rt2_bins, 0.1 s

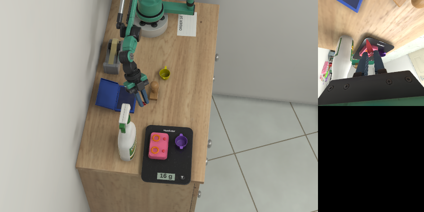R 438 35 117, 42 37 -83, -68 74 -2, 12. Camera 1365 193 1698, -50 -6 -86, -12 99 1

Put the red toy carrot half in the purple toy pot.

0 135 143 127 137 118 131 217
